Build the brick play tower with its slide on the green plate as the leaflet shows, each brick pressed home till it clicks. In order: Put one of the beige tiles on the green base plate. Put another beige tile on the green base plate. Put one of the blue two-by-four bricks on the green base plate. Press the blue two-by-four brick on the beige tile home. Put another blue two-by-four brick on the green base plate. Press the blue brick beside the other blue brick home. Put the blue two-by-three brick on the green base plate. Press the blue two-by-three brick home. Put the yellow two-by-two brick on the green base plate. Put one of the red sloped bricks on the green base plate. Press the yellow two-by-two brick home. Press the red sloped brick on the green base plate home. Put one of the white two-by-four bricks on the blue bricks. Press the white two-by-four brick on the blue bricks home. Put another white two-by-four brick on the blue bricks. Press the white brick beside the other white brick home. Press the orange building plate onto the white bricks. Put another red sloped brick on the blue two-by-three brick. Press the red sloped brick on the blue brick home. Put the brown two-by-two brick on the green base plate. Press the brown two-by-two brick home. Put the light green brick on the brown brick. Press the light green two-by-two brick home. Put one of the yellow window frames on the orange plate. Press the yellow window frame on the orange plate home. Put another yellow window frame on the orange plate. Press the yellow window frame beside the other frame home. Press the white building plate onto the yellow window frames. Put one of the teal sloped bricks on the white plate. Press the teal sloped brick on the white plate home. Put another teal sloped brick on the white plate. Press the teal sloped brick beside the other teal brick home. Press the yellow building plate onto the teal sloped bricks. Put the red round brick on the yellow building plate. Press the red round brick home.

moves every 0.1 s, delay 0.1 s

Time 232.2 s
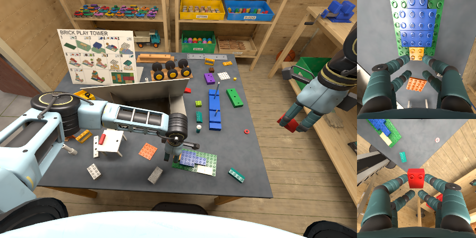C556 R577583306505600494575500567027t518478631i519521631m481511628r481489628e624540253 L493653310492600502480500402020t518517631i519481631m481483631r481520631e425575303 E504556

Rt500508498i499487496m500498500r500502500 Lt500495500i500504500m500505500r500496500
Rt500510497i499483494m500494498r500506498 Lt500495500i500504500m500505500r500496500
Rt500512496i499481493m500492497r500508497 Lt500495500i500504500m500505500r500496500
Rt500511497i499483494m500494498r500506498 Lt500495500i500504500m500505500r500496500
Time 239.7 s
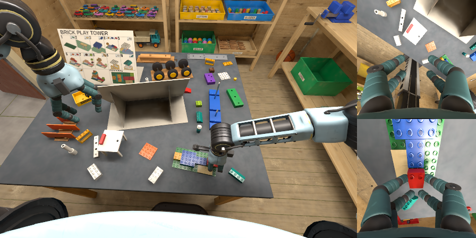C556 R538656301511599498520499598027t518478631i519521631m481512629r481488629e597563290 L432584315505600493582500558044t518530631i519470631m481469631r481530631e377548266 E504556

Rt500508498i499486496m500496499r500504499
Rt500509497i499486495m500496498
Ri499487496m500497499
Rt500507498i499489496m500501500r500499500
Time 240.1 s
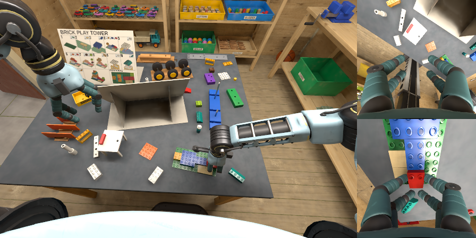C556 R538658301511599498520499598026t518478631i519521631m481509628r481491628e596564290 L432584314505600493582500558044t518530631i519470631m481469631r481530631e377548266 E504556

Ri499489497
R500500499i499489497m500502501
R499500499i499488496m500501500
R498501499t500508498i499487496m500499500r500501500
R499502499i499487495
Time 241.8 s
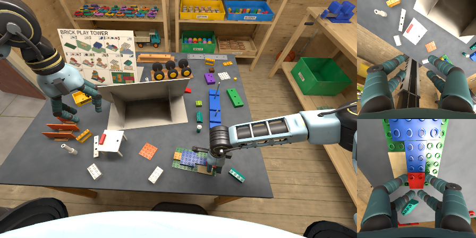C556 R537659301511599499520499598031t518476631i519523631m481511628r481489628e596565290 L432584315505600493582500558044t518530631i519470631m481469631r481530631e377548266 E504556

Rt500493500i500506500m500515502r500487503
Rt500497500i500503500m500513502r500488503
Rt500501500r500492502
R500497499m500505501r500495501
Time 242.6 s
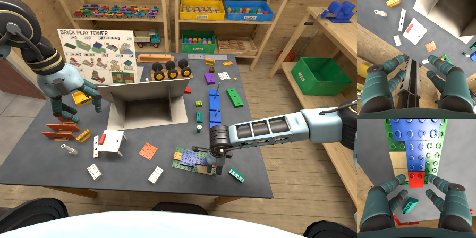C556 R537657301511599499520499598040t518471631i519528631m481528631r481473631e596563291 L432584315505600493582500558044t518530631i519470631m481469631r481530631e377548266 E504556

R510493497
R512495497t500504500i500495500m500495500r500504500
hold
Rt500505500i500495500m500495500r500504500
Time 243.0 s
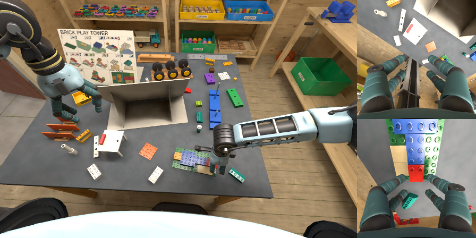C556 R540655301511599499520499598035t518474631i519525631m481525631r481475631e599561289 L432584315505600493582500558044t518530631i519470631m481469631r481530631e377548266 E504556

Rt500504500i500495500m500495500r500504500
Rt500504500i500495500m500495500r500504500
Rt500504500i500495500m500495500r500504500
Rt500504500i500495500m500495500r500504500
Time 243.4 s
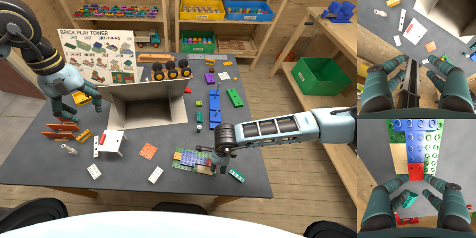C556 R540655301511599499520499598024t518479631i519520631m481519631r481479631e599561289 L432584315505600493582500558044t518530631i519470631m481469631r481530631e377548266 E504556

Rt500504500i500495500m500495500r500504500
Rt500504500i500495500m500495500r500504500
Rt500504500i500495500m500495500r500504500
Rt500504500i500495500m500495500r500504500
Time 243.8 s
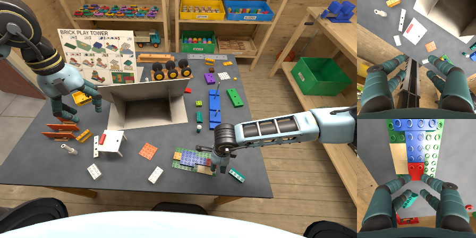C556 R540655301511599499520499598014t518484631i519514631m481514631r481483631e599561289 L432584315505600493582500558044t518530631i519470631m481469631r481530631e377548266 E504556

Rt500504500i500495500m500495500r500504500
Rt500504500i500495500m500495500r500501500
Rt500504500i500495500m500495500r500498500
Rt500504500i500495500m500495500
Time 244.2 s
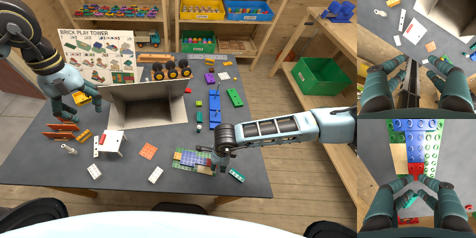C556 R540655301511599499520499598003t518489631i519509631m481508631r481486631e599561289 L432584315505600493582500558044t518530631i519470631m481469631r481530631e377548266 E504556

Rt500504500i500495500m500496500
Rt500504500i500497500
Rt500504500
R501502499t500503499i500495498m500495498r500505499
R501505499t500503498i500493497m500495498r500506499
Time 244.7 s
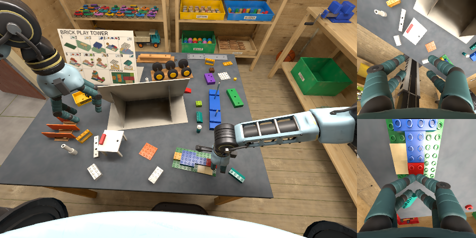C556 R540655301511599499520499598000t518493631i519506632m481504631r481484631e599561289 L432584315505600493582500558044t518530631i519470631m481469631r481530631e377548266 E504556

R501508499m500495498
R501509499
R501510499t500508497i500488495m500491496r500509497
R501511499t500517491i500474484m500478485r500524487
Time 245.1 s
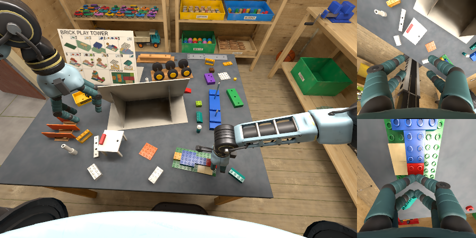C556 R540656301510599499520499598000t518492630i519505631m481501630r481488630e599562289 L432584315505600493582500558044t518530631i519470631m481469631r481530631e377548266 E504556

R501511499t500526484i500463471m500467473r500535476
R501513498i500463471m500467472r500535475
R501514498t501525484
R501515498
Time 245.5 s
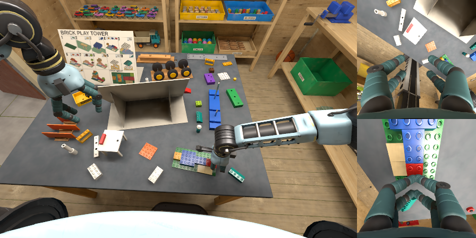C556 R540657302509600500520498598000t518494630i519503629m481499629r481490630e599562289 L432584315505600493582500558044t518530631i519470631m481469631r481530631e377548267 E504556

Rm500469473
R501515498
R500500501500500500500i500465472
hold
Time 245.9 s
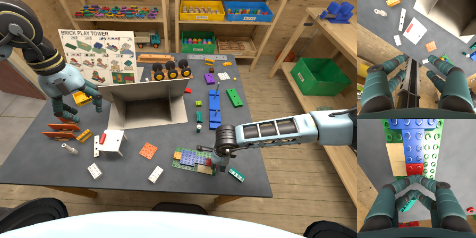C556 R541657302508600500520498598000t518494629i519503629m481499629r481490630e600563289 L432584315505600493582500558044t518530631i519470631m481469631r481530631e377549267 E504556

hold
hold
hold
R501497498t500524485i500465472r500534476
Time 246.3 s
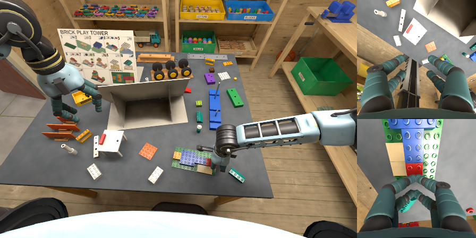C556 R540657302508600500520498598000t519494629i519503630m481499629r481490630e600562288 L432584315505600493582500558044t518530631i519470631m481469631r481530631e377548266 E504556

R500493498t500514492i500477484m500481485r500523486
R497488498499500499500t500492500i500504498m500509499r500500498 L501500499
R494486498499500498500t500479501i500525501m500529502r500482501
R492486497t500478502i500528502m500530503r500479502
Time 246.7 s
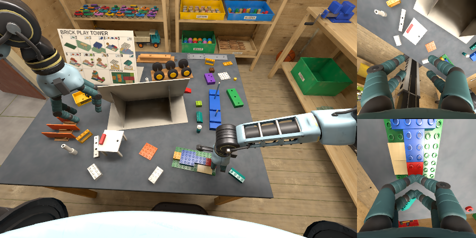C556 R540655301509600499520499598000t518490629i519505629m481503628r481490629e599561289 L432584315505600493582500558044t518530631i519470631m481469631r481530631e377548266 E504556

R491488497499500498500t500482501i500523502
R494492497
Rt500497500m500505500
hold
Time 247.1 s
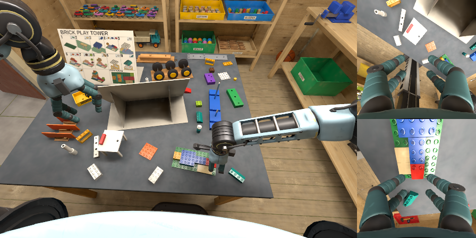C556 R537651301511599498520499598044t518469631i519530631m481530631r481470631e598560290 L433584315505600493582500558044t518530631i519470631m481469631r481530631e378548266 E504556

hold
R508487501500502500500t500494500i500506500m500506500r500494500 L494511492
R516473502500507500500t500485500i500515500m500515500r500485500 L486524485500499500500
R525457503500518500500 L478537476501497501500
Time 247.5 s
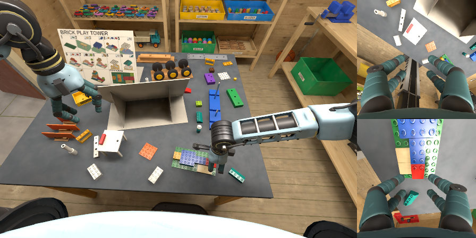C556 R538649301511599498521499598050t518466631i519533631m481533631r481467631e600558289 L431586313505600493582500558044t518530631i519470631m481469631r481530631e376549262 E504556

R531447502500529500500 L473546470502496501500
R537439503500539499500i500505500 L469553466502495502500
R540433504500544499500 L466558463502494502500
R542430505500547499500e532474457 L464561462502494502500
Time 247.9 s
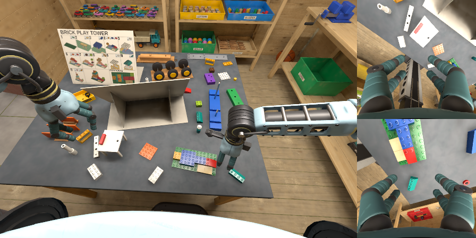C556 R549631303510599495552499585074t518454631i519545631m481545631r481455631e612549278 L422602304504600495579500562044t518530631i519470631m481469631r481530631e373548244 E504556

R543429505500548500500r500499500e528478455 L465562463503494502500
R543429505499548500500e523481457 L473567471503494502500e503493471
R542430504499548500500 L482571479503494502500
R539435504499544499500 L490570489502494502500
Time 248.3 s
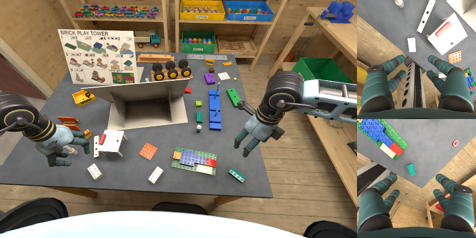C556 R563607305505599491589499545075t518454631i519546631m481545631r481454631e621543263 L411624294502600498574500567044t518530631i519470631m481469631r481530631e373545232 E504556

R535441504499539499500 L496565495502495502500
R529451503499529499500 L499555498
R523461501499519499500 L501543498501498502500
R515475500 L501527498501499501500
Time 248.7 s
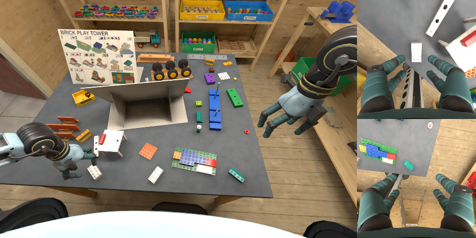C556 R574588307501599489600500504075t518454631i519546631m481545631r481454631e624541255 L409646292501600499570500571044t518530631i519470631m481469631r481530631e373549240 E504556

hold
hold
R501499499500501500500
hold
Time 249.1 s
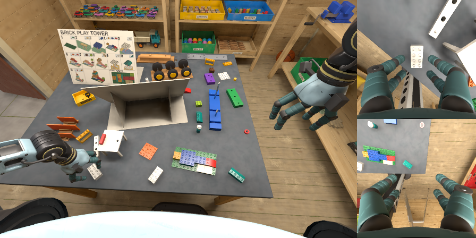C556 R576584307501599489600499499075t518454631i519546631m481545631r481454631e624540255 L409651291500600500570500572044t518530631i519470631m481469631r481530631e373550242 E504556

hold
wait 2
L500499500
hold
hold
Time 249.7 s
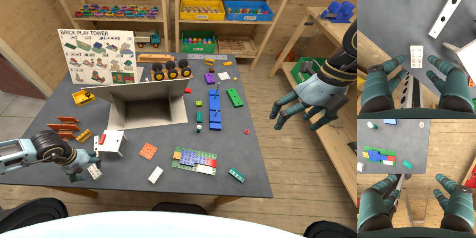C556 R576584307501599489600499498075t518454631i519546631m481545631r481454631e624540255 L409650292500600500570500572044t518530631i519470631m481469631r481530631e373550242 E504556

L500500500
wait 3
L499506499
L499513499
L499519499500499500500
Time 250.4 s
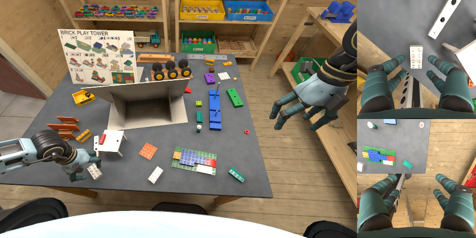C556 R576584307501599489600499498075t518454631i519546631m481545631r481454631e624540255 L409652292500600500570500572044t518530631i519470631m481469631r481530631e373551243 E504556

L499522499
L499520499
L500517499
L500513499
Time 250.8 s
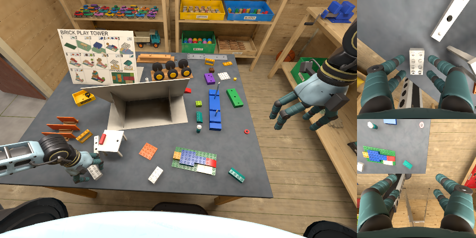C556 R576584307501599489600499498075t518454631i519546631m481545631r481454631e624540254 L409659292500600499569500572044t518530631i519470631m481469631r481530631e373554247 E504556

L500508499501500500500t500494500i500506500m500506500r500493500
L500504499t500497499i500505499m500504499r500495499
Lt500488497i500519495m500519495r500481495
Lt500495500i500505500m500505500r500494500
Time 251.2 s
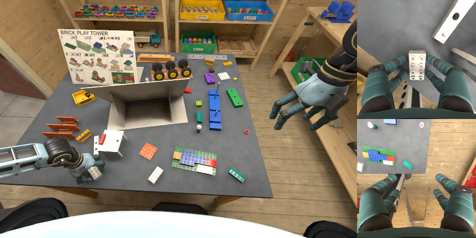C556 R576584307501599489600499498075t518454631i519546631m481545631r481454631e624541254 L409662292500600500569500572036t518526631i519474631m481473631r481525631e373554248 E504556

Li500503501m500503501r500496501
Lt500494499i500510498m500511498r500489497
Lt500483493i500527488m500528488r500473488
Lt500475487i500539477m500539477r500462477
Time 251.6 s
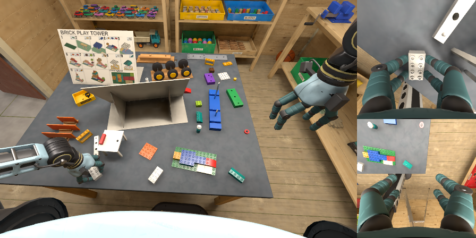C556 R576584307501599489600499498075t518454631i519546631m481545631r481454631e624541255 L409662292500600500569500572027t518522631i519479631m481478631r481521631e373554248 E504556

Lt500477489i500536479m500537479r500464479
Li500536479
Lt500477490i500537478m500538478r500463478
Li500538478
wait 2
L501496499
L500491499
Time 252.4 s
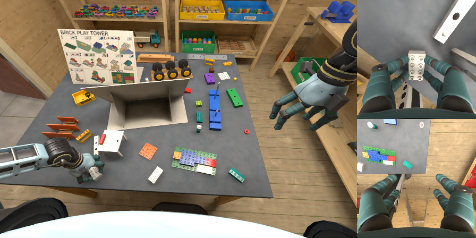C556 R576584307501599489600499498075t518454631i519546631m481545631r481454631e624541255 L409662292500600500569500572025t518521629i519480630m481479631r481520630e373554248 E504556

L497479500
L494468501500499500500
L494454503500496500500
L497445506500494500500e499485472
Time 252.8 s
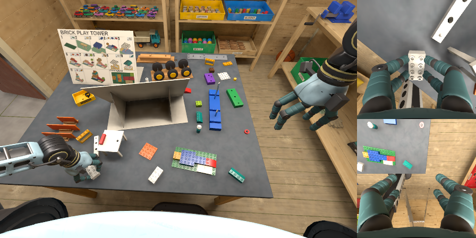C556 R576584307501599489600499498075t518454631i519546631m481545631r481454631e624540254 L408654292500600500569500573025t518521629i519480630m481479631r481520630e373550242 E504556

L510440512500492500500
L525442519500491500500
L543453525499490500500
L556467530499490500500
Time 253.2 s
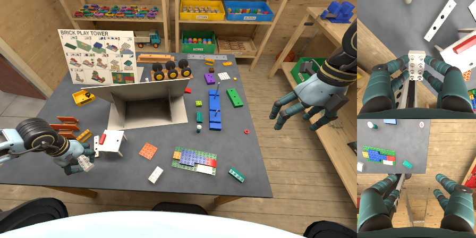C556 R576584307501599489600499498075t518454631i519546631m481545631r481454631e624541255 L412635297500600501562499579025t518521629i519480630m481479631r481520630e373549241 E504556

L565482531499490500500
L570492530500490500500
L572498527500490500500
L574501523501490500500e533522573
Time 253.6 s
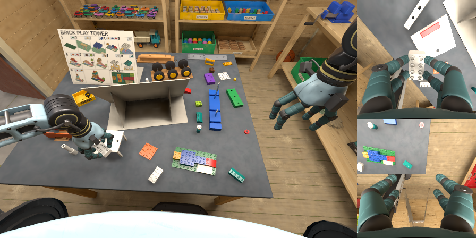C556 R576584307501599489600499498075t518454631i519546631m481545631r481454631e624540254 L433629308499600500552501585025t518521629i519480630m481479631r481520630e377557264 E504556

L575503518501490499500e541519569
L575505514501490499500
L576507509501490499500
L576508504501490499500
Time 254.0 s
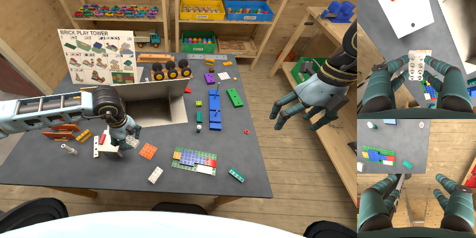C556 R576583307501599489600499498075t518454631i519546631m481545631r481454631e624540254 L458630314499600500542500591025t518521629i519480630m481479631r481520630e391563287 E504556

L576510498501490499500
L575512493500490499500
L574516490500490499500
L572519489501491499500
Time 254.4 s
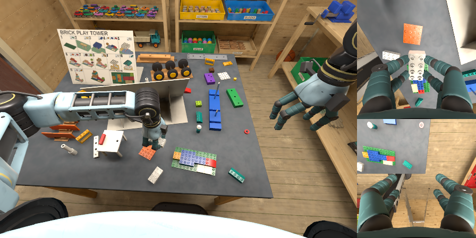C556 R576583306501599489600499498075t518454631i519546631m481545631r481454631e624540254 L484634315499600500531501595025t518521629i519480630m481479631r481520630e412571300 E504556

L565524489501491499500
L554527490501492499500i500538477m500539477
L538530492501494499500
L524529495
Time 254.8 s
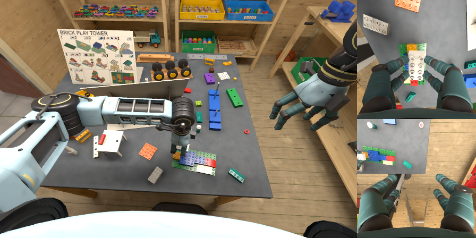C556 R576584306501599489600499498075t518454631i519546631m481545631r481454631e623540254 L505642312499600500521500598025t518521629i519480630m481479631r481520630e431577303 E504556

L511521497
L503512499
hold
hold
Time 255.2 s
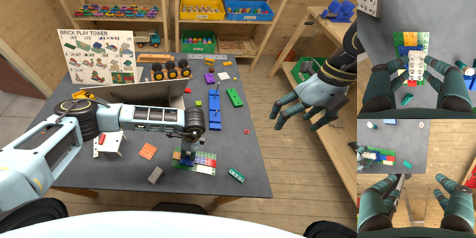C556 R576584307501599489600499498075t518454631i519546631m481545631r481454631e624540254 L510648311500600500519500598025t518521629i519480630m481479631r481520630e435580302 E504556

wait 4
L498500499
hold
hold
Lt500478491
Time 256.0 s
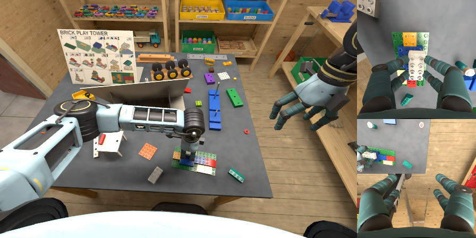C556 R576584307501599489600499498075t518454631i519546631m481545631r481454631e624540254 L509649311500600501519499598025t518521629i519480630m481479631r481520630e434580302 E504556

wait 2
L498502499499498500500
L497505500498497499500
L497509500497497499500
L498511500
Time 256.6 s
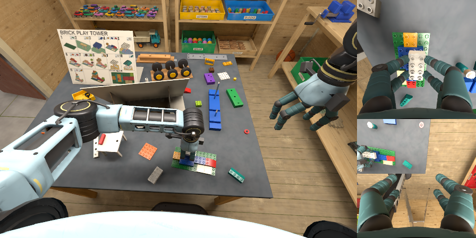C556 R576584307501599489600499498075t518454631i519546631m481545631r481454631e624540254 L509650311500600499517501599025t518521629i519480630m481479631r481520630e434581302 E504556

L499511499499499500500
L499509499
hold
hold
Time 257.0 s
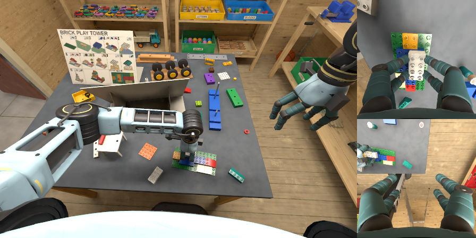C556 R576584307501599489600499498075t518454631i519546631m481545631r481454631e624540254 L509653311500600498516502599025t518521629i519480630m481479631r481520630e435582301 E504556

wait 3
L500500500
L500501500
L500502500
L499503499
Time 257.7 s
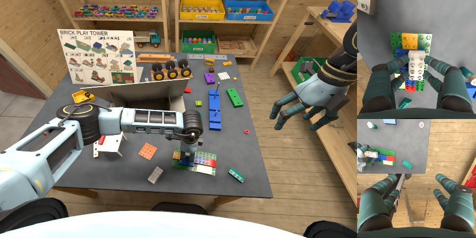C556 R576584307501599489600499498075t518454631i519546631m481545631r481454631e624540254 L509654311500600498516502599025t518521629i519480630m481479631r481520630e435582301 E504556

L499503499
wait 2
Lt500483494i500530484m500531484r500470485
Lt500494498i500511496m500511496r500489496
Lt500501500i500499500m500499500r500501500
Lt500503500i500497500m500497500r500503500
Lt500504500i500496500m500496500r500504500
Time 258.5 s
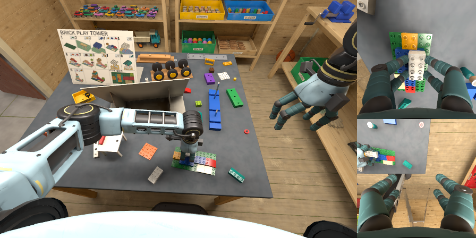C556 R576584307501599489600499498075t518454631i519546631m481545631r481454631e624541254 L509654311500600498516502599028t518523630i519478630m481477631r481521630e435583301 E504556

hold
Lt500501500i500497500r500503500
Lt500501500i500497500m500498500r500503500
L499498499t500501501
